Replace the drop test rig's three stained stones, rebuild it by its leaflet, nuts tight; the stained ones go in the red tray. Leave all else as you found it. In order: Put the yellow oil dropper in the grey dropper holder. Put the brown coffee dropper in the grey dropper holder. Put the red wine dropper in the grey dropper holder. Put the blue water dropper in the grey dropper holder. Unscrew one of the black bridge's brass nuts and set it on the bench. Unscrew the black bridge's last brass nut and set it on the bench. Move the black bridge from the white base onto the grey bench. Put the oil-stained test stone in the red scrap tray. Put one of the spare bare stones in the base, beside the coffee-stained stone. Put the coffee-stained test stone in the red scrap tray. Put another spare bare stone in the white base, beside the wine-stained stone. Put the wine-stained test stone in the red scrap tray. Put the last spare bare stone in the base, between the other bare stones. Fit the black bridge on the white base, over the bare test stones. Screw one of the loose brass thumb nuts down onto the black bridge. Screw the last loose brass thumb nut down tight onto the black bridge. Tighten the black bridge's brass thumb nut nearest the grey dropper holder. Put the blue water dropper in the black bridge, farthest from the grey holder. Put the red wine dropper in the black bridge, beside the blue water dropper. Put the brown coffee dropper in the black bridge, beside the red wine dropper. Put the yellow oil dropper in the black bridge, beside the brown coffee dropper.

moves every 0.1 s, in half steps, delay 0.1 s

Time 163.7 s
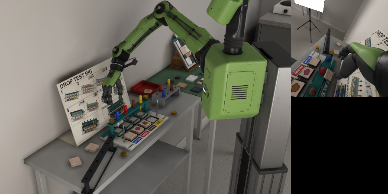C528 R463710625512598485439495421057t515511625i524583626m506583625r490540566e523615653

R498552500e500546500
R498558500e500550500
R500556498e500550500
R498550498e500548500
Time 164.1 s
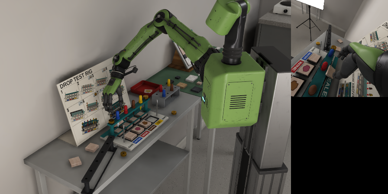C528 R463721625512598486439496421057t515511625i524583626m506583625r490540566e523624653

R498548500e500546500
R498548500e500546500
R498548500e500546500
R498550500e500546500
